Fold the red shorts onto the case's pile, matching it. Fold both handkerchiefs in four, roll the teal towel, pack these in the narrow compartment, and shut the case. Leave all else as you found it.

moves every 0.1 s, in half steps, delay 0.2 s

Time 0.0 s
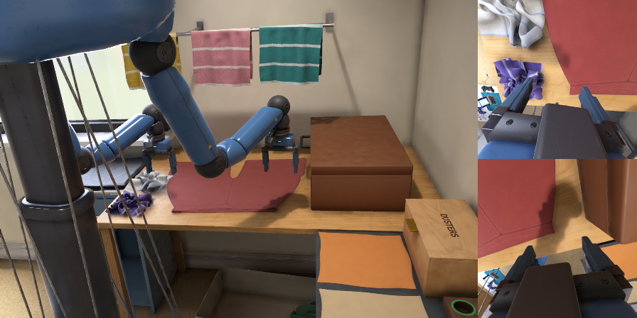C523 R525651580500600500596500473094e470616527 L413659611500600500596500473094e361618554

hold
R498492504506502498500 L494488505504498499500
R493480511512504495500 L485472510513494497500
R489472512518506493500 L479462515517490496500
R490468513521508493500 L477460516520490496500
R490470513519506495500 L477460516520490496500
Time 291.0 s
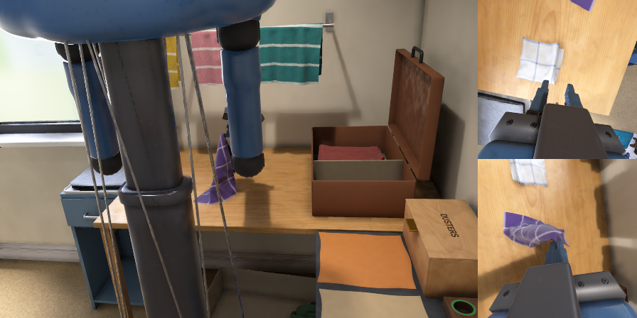C523 R480631625470584546515457589001e499617527 L389654626526596506483511402035e389616546

R463498512500494500500 L462500492500494503500 B499494484
R465498511500494500500 L466500494498494501500 B499494486
R471500509 L472500495500496500500 B499495488
R477500506500496500500 L478500495500496500500 B499496490
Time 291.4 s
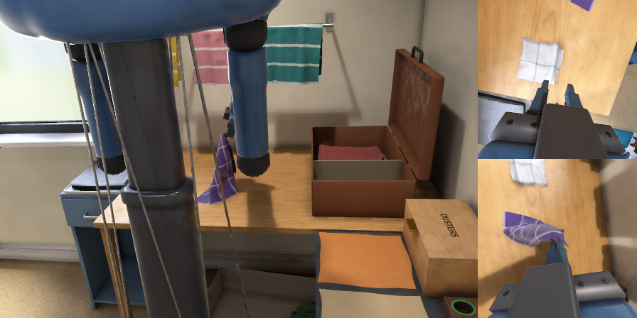C523 R481630625470584546515457589001e502617527 L389654626525597506483511402035e393616547

R483498504 L482500494 B499497493
R488498502500498500500 L487500497500498500500 B500498495
R493500501 L493500498
hold
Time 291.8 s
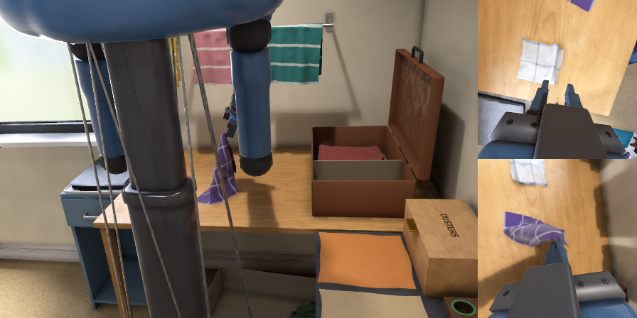C523 R481630625470584546515457589001e504617527 L390654626526596506483511402035e395616547

hold
hold
hold
hold
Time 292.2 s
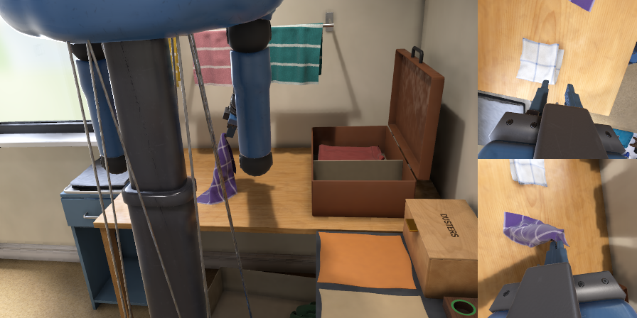C523 R480631625470584546515457589001e504617527 L389654626526596506483511402035e395616547

hold
R501516489497500500500
R501530476493500498500
R503530466492500496500
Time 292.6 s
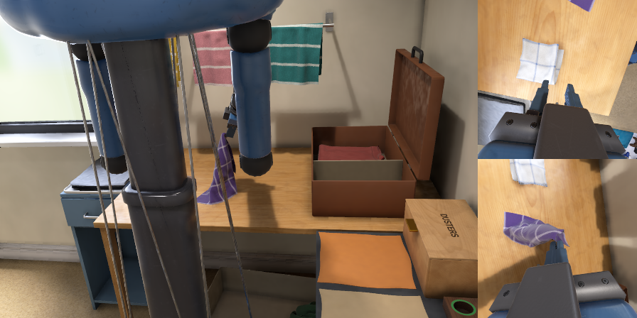C523 R481632624470584545515458589001e504617526 L390654626526596506483511402035e395616547

R506524461495502497500
R510518455495502497500
R510516453493502498500
R511516454492502496500
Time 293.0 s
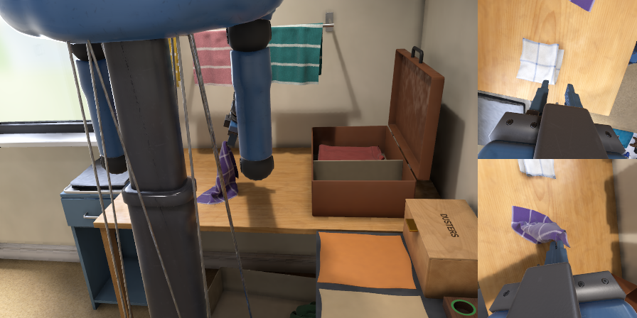C523 R482638616472587541515462591001e504617518 L390654626526596506483511402035e395616547

R513518456492500496500
R514520460493500498500
R515524462492502496500
R516526466492502496500
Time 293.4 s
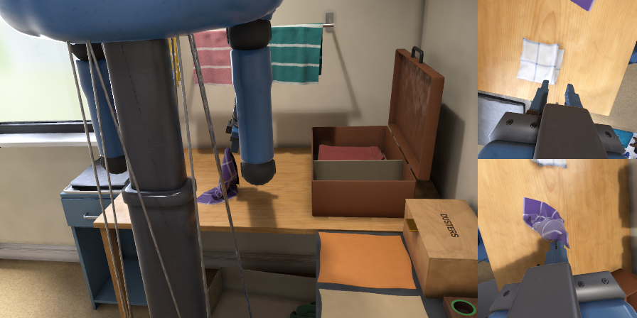C523 R485642606474590536515467593001e505617510 L390654626526596506483511402035e395616547

R517526468492502496500
R519528469492500496500
R519528469492500496500
R517528470490502498500
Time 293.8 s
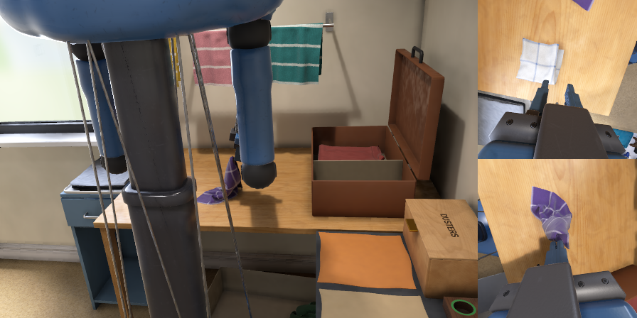C523 R489648599477592531515472595001e505616504 L390654626526596506483511402035e395616547

R518528472492502496500
R521528475492500496500
R522528476493500498500
R525528480493502498500
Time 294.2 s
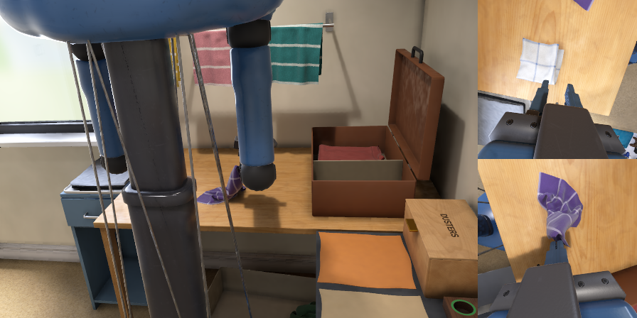C523 R493654593480595525515478596001e504615500 L390654626526596506483511402035e395616547

R523530481493502498500
R524528482493500498500
R524528482492500496500
R524528482493500495500
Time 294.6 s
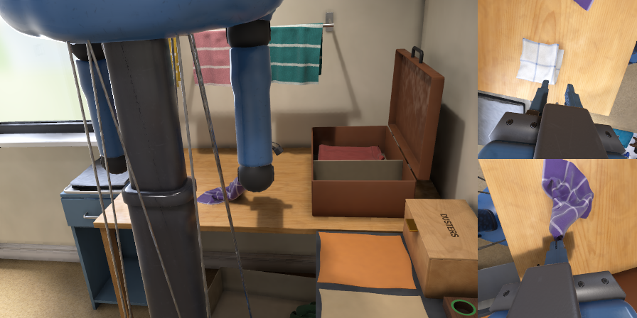C523 R498660589481596520516483597001e502615498 L390654626526596506483511402035e395616547

R524528482495500497500
R524530482493502498500
R523526484493502498500
R514516489496500498500
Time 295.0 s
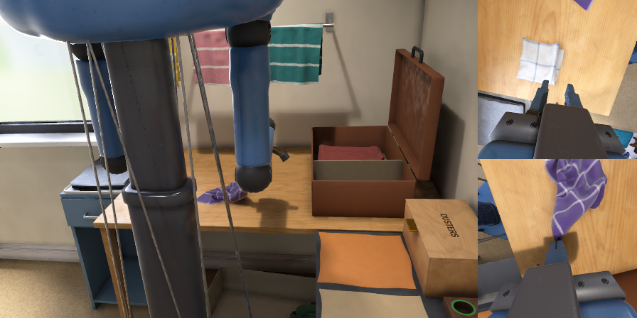C523 R504667585483597515516488598001e501615497 L390654626526596506483511402035e395616547

hold
hold
hold
hold
hold
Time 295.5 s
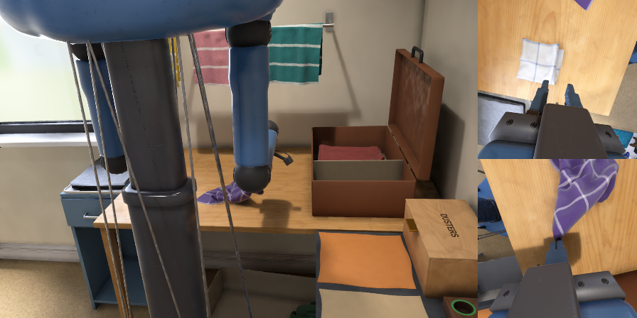C523 R506669583484598513516489598001e500615497 L390654626526596506483511402035e395616547

R498498501
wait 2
R500500500
hold
R500502500 L502500499500498500500
R500510500 L515506496498490501500
R500518500 L528510490497482503500
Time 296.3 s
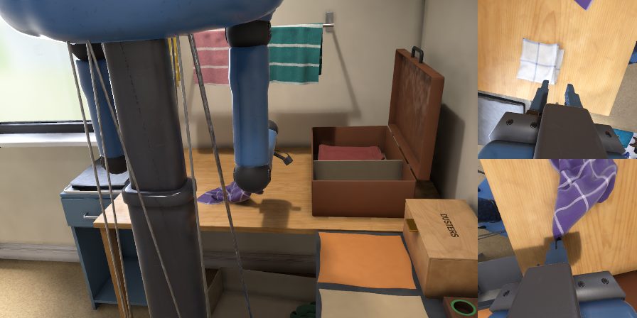C523 R505669583484598513516489598001e500615497 L390654626526596506483511402035e395616547

R500520500 L535512486497480503500
R502520499500500500511 L537514488497480503500
R500512500 L537514488496478501500
R500504500500500500524 L535514486496478501500
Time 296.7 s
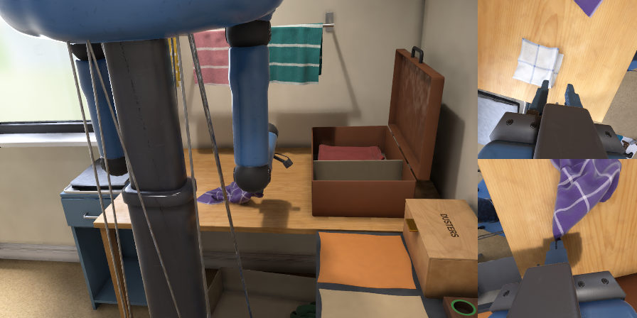C523 R505674583484598513516489598001e500615497 L397657623523597507498508400035e397617542

L534512488497478503500
R500498500500500500521 L535512489497478503500
R501486504 L535512489497480500500
R500476510500500500507 L534514488496480501500
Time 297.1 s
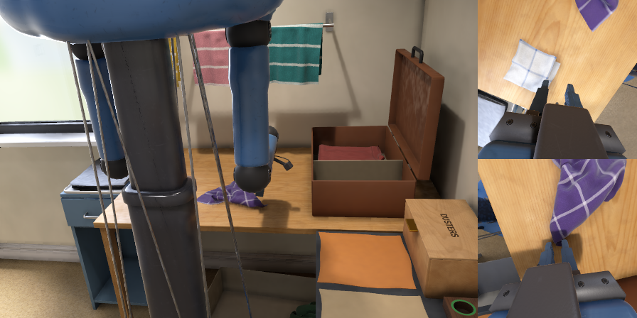C523 R505674584484598513516489598031e500615497 L404660621520598508513506401035e398617538

R498474517499500498500 L534514488497478503500
R495478522 L535514489497478503500
R490486529496502498500 L535512489496478501500
R484492537496504498500 L535512486496478501500
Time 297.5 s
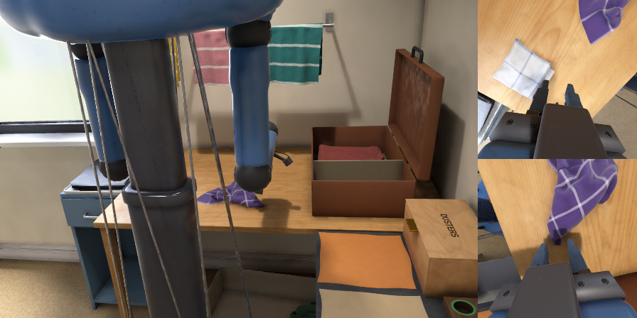C523 R505669587485598513516490598039e502615501 L412663618517598509531503405035e398617534

R479496546495504497500 L535514486497480503500
R477500550493504495500 L534514488497480503500
R475500552493506495500 L535512489497478500500
R474500553493506498500 L535512489496478501503
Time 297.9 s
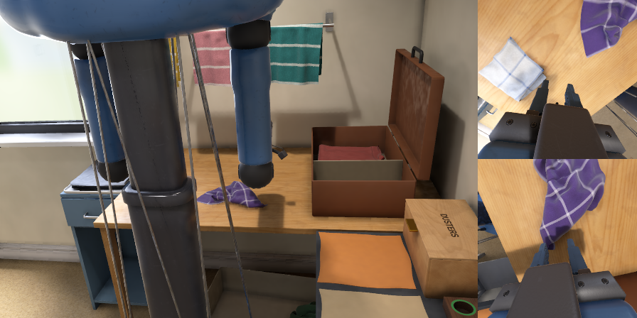C523 R501668595488599510518493598039e504617512 L419666616514599508544502410035e397617533

R474500553495504497500 L534514488497478503500
R475500552495504497500 L535514486497478503500
R474500550495504497500 L535512486496480501500
R474500550495504497500 L534512488496480501500
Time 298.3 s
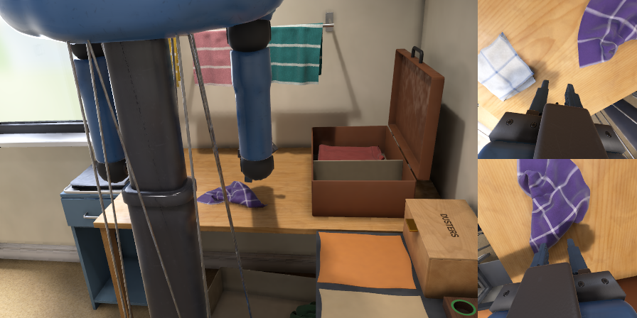C523 R495668607491599505522497598039e504617526 L427669613511599508559500419038e397617532

R477502550495504497500 L535512489496478501500
R476506549495504497500 L537514488497478503500
R476512546 L535514486497480503500
R475518542499502498500 L535512486497480500500
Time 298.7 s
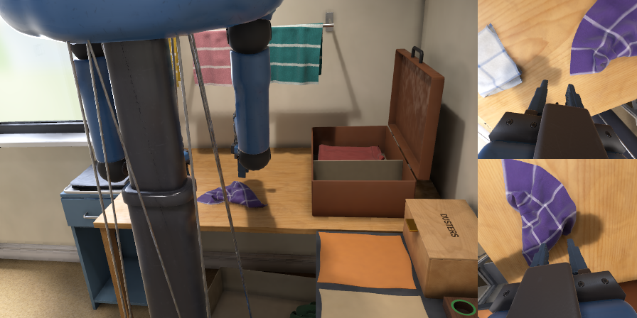C523 R489669619494600500525501597039e502614540 L436672610507600507573499431038e397617534

R475522539 L535512486497478500500
R477524535 L532512489496480501500
R487516521 L519506492498488501500
L506502498500496500500
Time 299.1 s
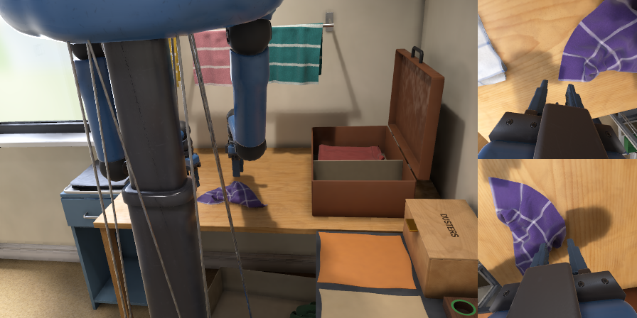C523 R484673627495600499526502596039e499611550 L443675608506600506582498442038e398617537

hold
hold
L499498498
hold
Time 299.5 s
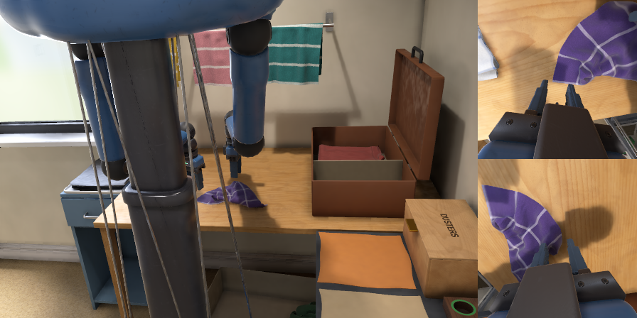C523 R483675629495600499526502596039e499611550 L444676607505600505584498445038e398617537

R500506503 L500504500
R500516503 L500514500498500501500
R498522501 L500522500498498501500
R498524501500502500500 L501522502498498501500
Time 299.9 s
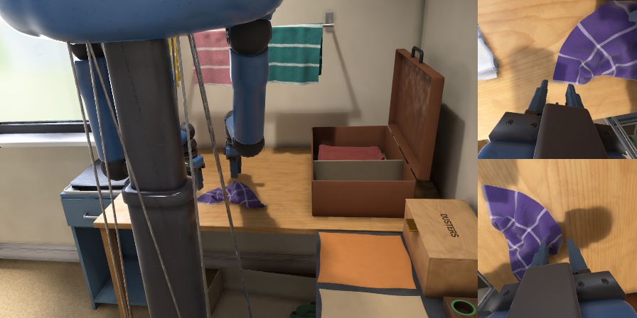C523 R483676629495600500526502596039e499611551 L444676607505600505584498445038e398617537

R498524501 L500522500
R498524501499502498500 L498522501498498501500
R498526501 L498524501
R501530502 L500528500
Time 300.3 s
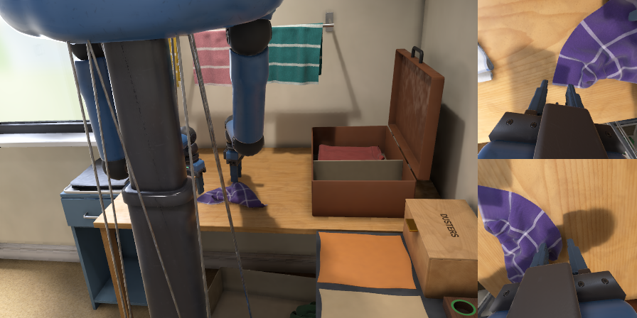C523 R483681629495600499527502596039e498610552 L444682607504600504584498446038e399617538

R501526502 L500524500
L500512500
hold
hold
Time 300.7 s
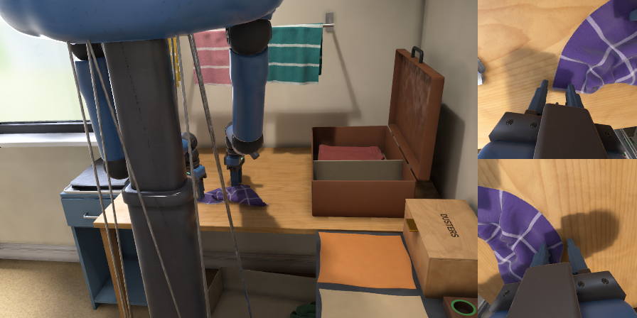C523 R483687630496600499528502596039e498610554 L444687607504600503585498447038e400617539

hold
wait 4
R499500498 L499500498
R499502498 L500502500
L500504500
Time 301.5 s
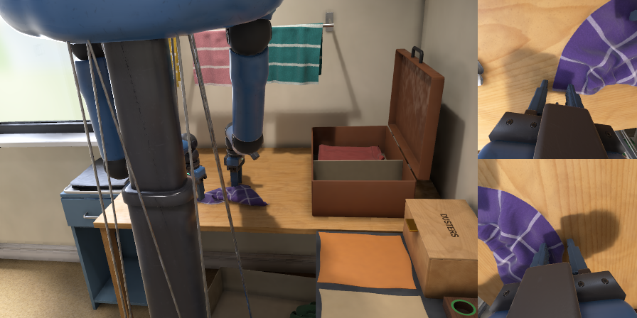C523 R483687630496600499528502596039e498610554 L444687607504600503585498447038e399617538

R500502500 L500504500
L500504500
R500502500
R500502500 L500502500
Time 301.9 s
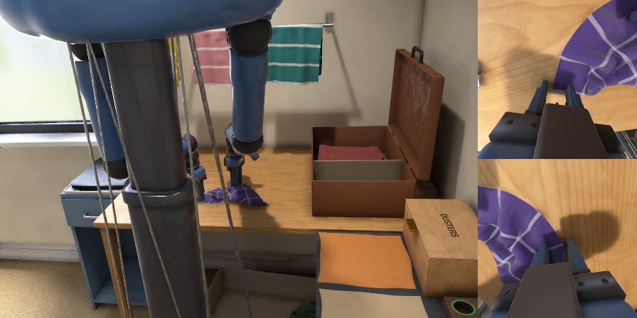C523 R483687630496600499528502596039e498610554 L444688607504600503585498447038e400617539

L500502500
R500500500 L500502500
hold
hold
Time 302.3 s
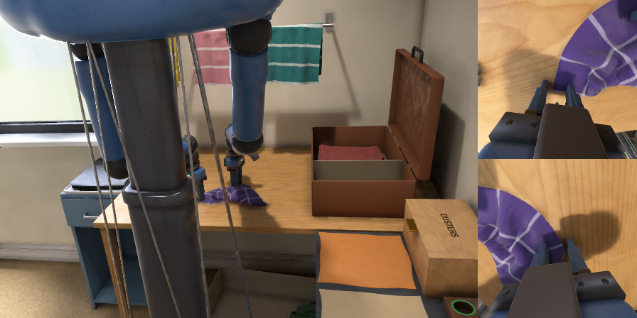C523 R483688630496600499528502596039e498610554 L444688607504600503585498447038e400617539

hold
R500502500 L500500500
L500502500
R500502500 L500504500
hold
R500502500
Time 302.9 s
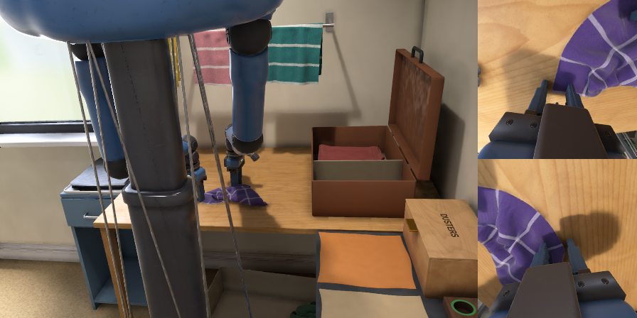C523 R483688630496600499528502596039e498609554 L444689608504600503585498447038e400617539

R500502500
R500502500 L500504500
hold
R500502500
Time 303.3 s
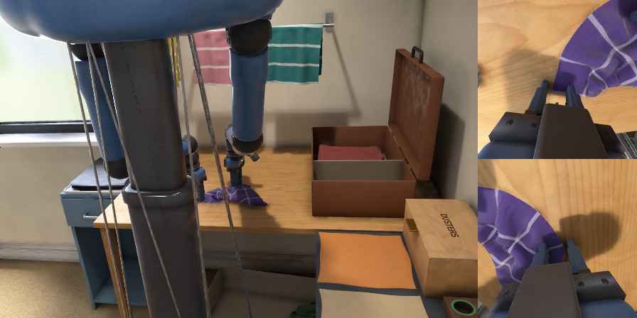C523 R483689630496600499528502596039e498609554 L444689608504600503585498447038e400617539

hold
hold
hold
hold
R500502500
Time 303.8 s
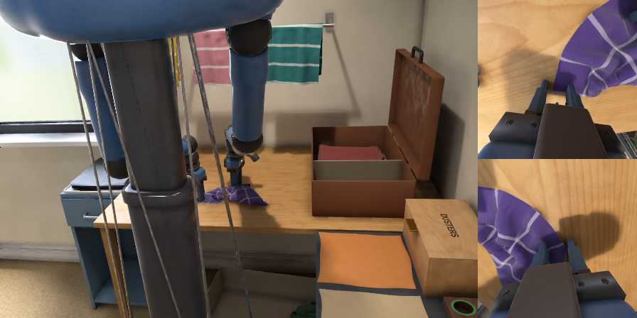C523 R483689630496600499528502596039e498609554 L444689608504600503585498447038e400617539

R500504500
hold
R500504500
R500506500
hold
L500506500
hold
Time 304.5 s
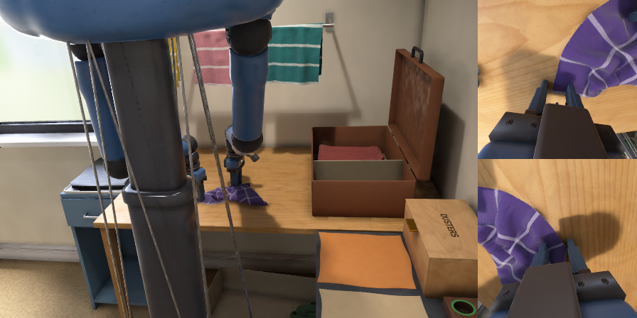C523 R483689630496600499528502596039e498609555 L444689608504600503585498447037e400617539

R500504500
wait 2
R500504500502500499495 L500504500500500500497
hold
R500506500
hold
R500504500501500502494
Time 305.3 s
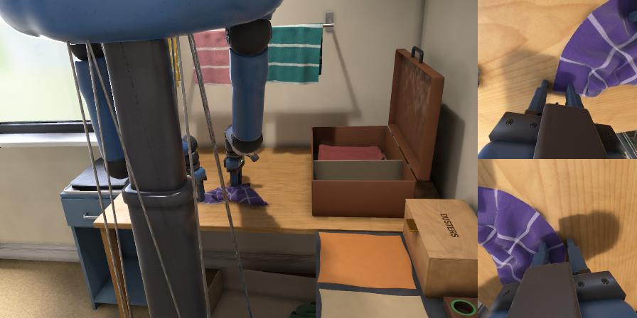C523 R483689630496600499528502596039e498609554 L444689608504600503584498446038e400617539

L500506500500500500495
R501506502
L497504500
hold
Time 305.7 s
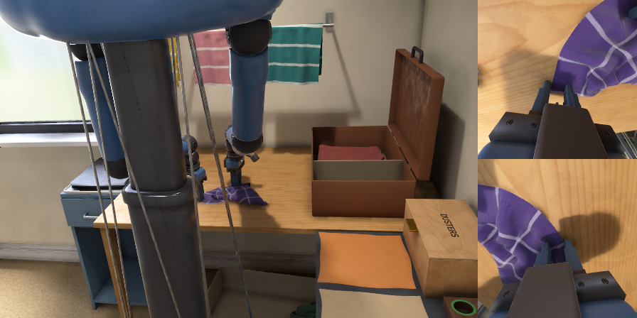C523 R483689629495600499528502596030e498609554 L444689607505600503584498446029e400617539

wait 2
R501504502
L498506501
hold
R500506500
L498504501
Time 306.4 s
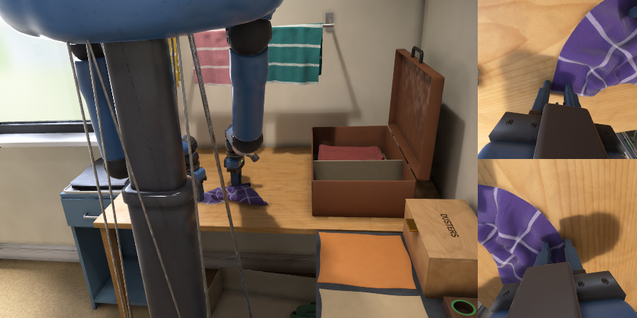C523 R483689629495600499528502596029e498609554 L444689607505600503584497447030e400617539

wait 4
L500506500
hold
R501504502 L498504501
hold
R501506502
hold
hold
hold
R500504500 L500506500
hold
hold
L497504500
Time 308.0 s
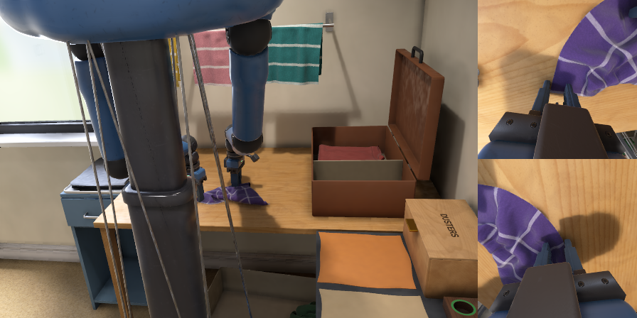C523 R483689630495600499528502596030e498609554 L444689608505600503584498446030e400617539

R501506502
L500504500
R500504500
L500506500
hold
L500504500
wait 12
L500506500
hold
L500504500
hold
R500506500500500500494 L500504500500500500495
hold
R500504500
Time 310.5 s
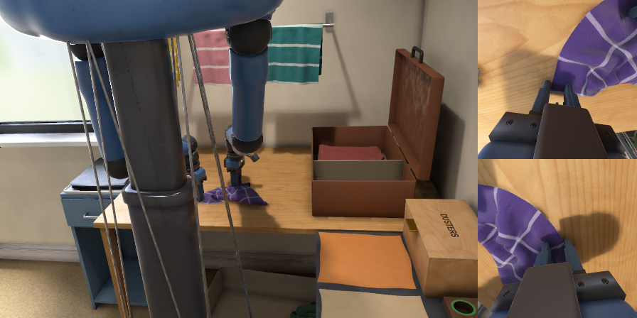C523 R483689630496600499528502596030e498609554 L444689607505600503584498446029e400617539

R501504502
L498506501
hold
L498504501501500502497
L498504501501500502509
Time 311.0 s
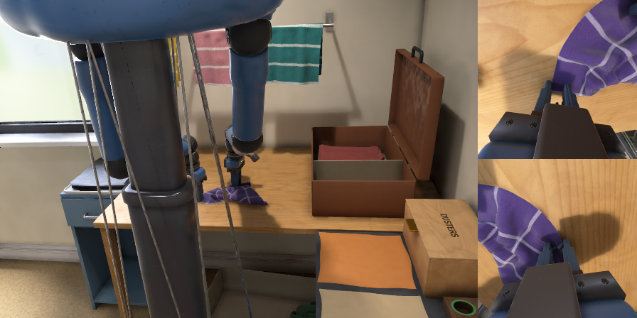C523 R483689630495600499528502596024e498609554 L444689607505600503584497446025e400617539

R501504502502500499495 L497504500500500500497
hold
L500504500
R500506500500500500500
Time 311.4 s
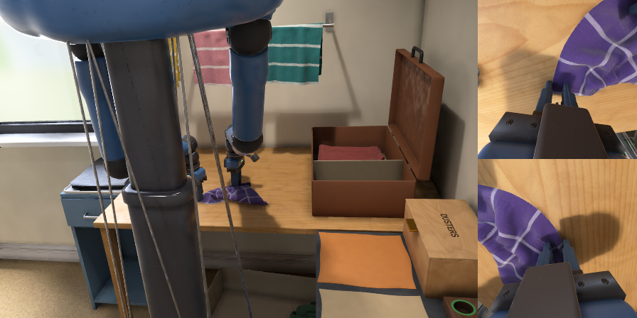C523 R483689630496600499528502596024e498609554 L444689608505600503584498446024e400617539

L500506500
R500504500
R500504500500500500495 L497506500501500502495
hold
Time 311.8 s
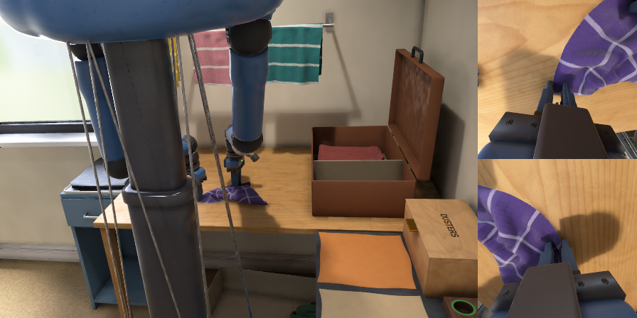C523 R483689630496600499528502596019e498609554 L444689608505600503584498446019e400617539

R501506502500500500486 L497506500500500500486
hold
R500504500
hold
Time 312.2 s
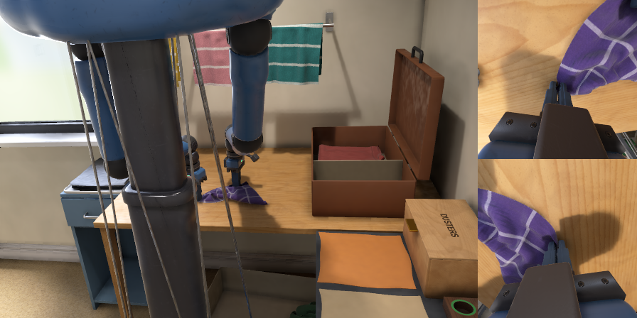C523 R483689630496600499528503596002e498609555 L444689608505600503584498446002e400617539

hold
L499504498
hold
hold
R504480502506498501500 L496482511503510503500
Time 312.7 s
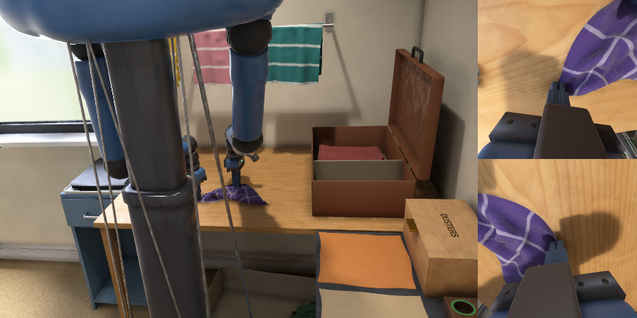C523 R483689630496600499528502596002e498609554 L444689607505600503584498446002e400617539

R505456503508496501500 L495458522504520505500
R507446502507494499500 L499444527505524503500
R507444502507494499500 L498444525507524505500
R505444503507494502500 L498444525507524505500
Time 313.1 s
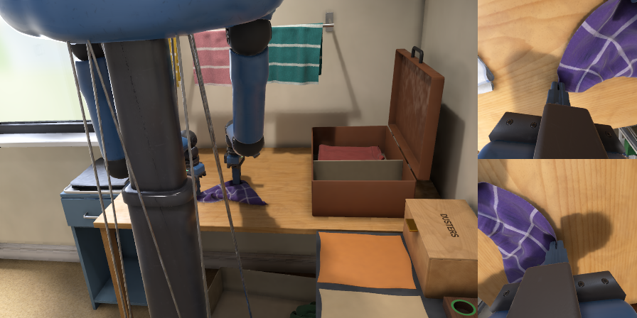C523 R484681630496600503525498597002e499611550 L444681611503600506577501436002e400617540

R505444503506494501500 L498444525507526505500
R507446505507494499500 L499446527507526505500
R505446506510496500500 L497446528507524505500
R506446508510498500500 L497446531508524504500
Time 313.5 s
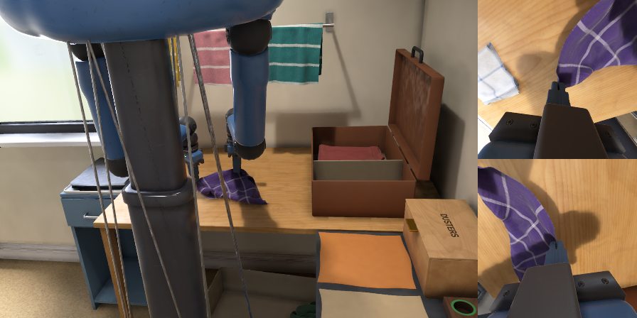C523 R485667631495599510520492598002e500612547 L443667618501599511562508422002e402617542

R506446508510498500500 L500446531511526504500
R506448511512498498500 L500446531511526504500
R506448511512498498500 L500446534513526503500
R506448511512498498500 L501448536513524503500
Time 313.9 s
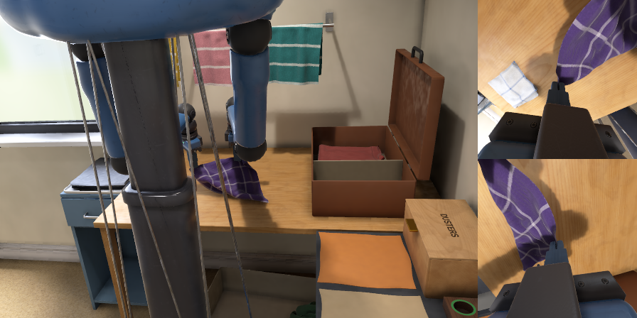C523 R486657633495598517519484597002e500613545 L443657624501598517547515413002e404616546

R507446512513498497500 L501448536513524503500
R507446512513498497500 L501446536513526503500
R506448513512498498500 L501448533513526503500
R506448513512500498500 L501448533513524503500
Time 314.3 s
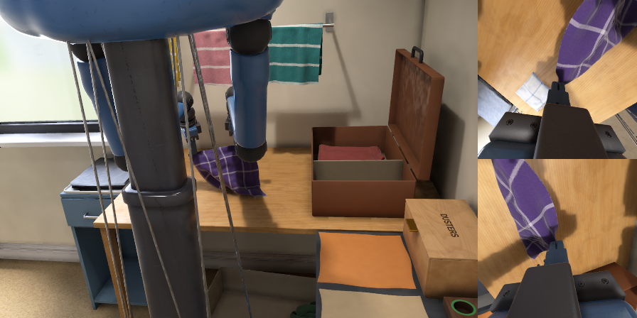C523 R488645635497597526517475595002e500613545 L443645632503596526530524408001e405616550

R507446512513500497500 L502446534514524501500
R507446512514498498500 L502446534514526501500
R506446511513498500500 L501446533513526503500
R506446511512498498500 L501446533513526503500
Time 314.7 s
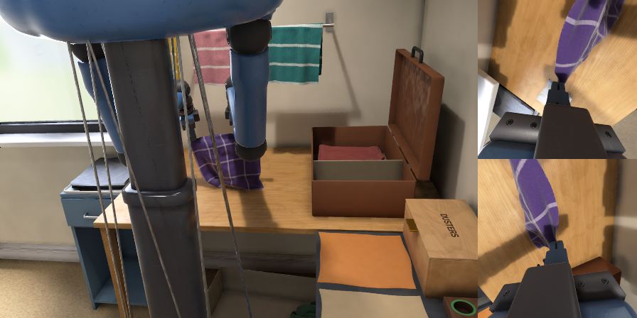C523 R489633638497594535516466592002e500613546 L443633639508593535511534407001e407615555

R507448512512500498500 L501446533513526503500
R507446512512500498500 L501446533513524503500
R506450511512498498500 L501450533513522503500
R505470506 L501470520510514502500
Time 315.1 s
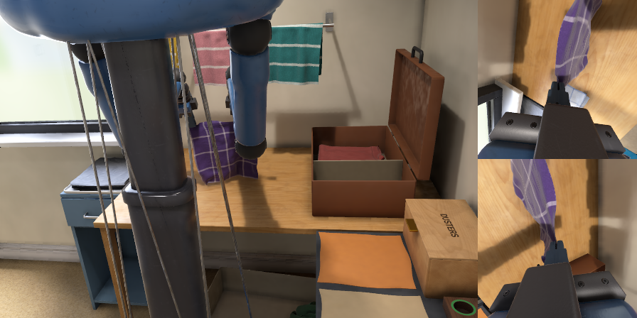C523 R491621641498590543515457589002e500612549 L443621647514590541492542410001e409613562

R501490502503500497500 L499490506
L497498500500500500500
R502500499
hold
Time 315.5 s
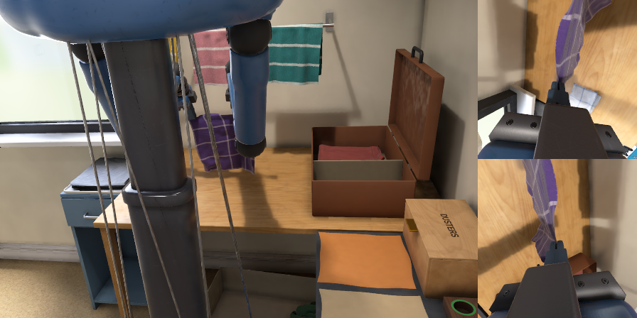C523 R491617642499589546514454588002e500611550 L444617649516589544486546412001e409612564

hold
hold
hold
L499502498
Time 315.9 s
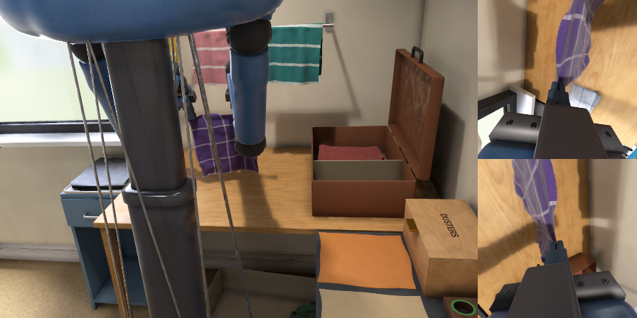C523 R491617642499589547514454588002e500611550 L444617649516589543486546412001e409612564

hold
hold
hold
hold
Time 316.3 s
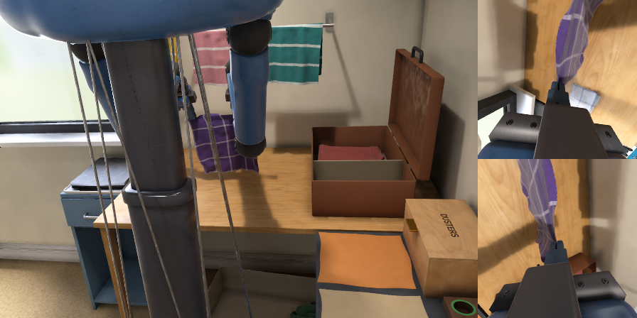C523 R491617642499588547514454588002e500611550 L444617649516589543486546412001e409612564

hold
hold
hold
hold
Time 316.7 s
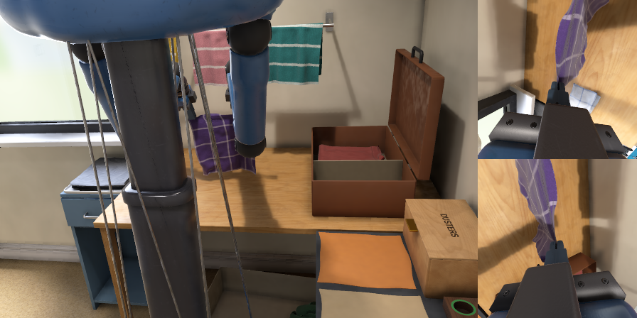C523 R491617642499589547514454588002e500611550 L444617649516589543486546412001e409612564

hold
hold
hold
hold
